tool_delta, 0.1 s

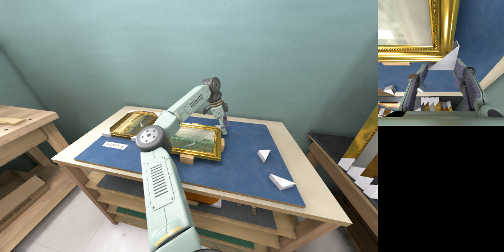R 194 406 564, 39 92 -8, 21 0 98, 57. Base. Camera 483, 0 57 82, 100 0 0

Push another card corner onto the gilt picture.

R504495498500500500499 B500500500
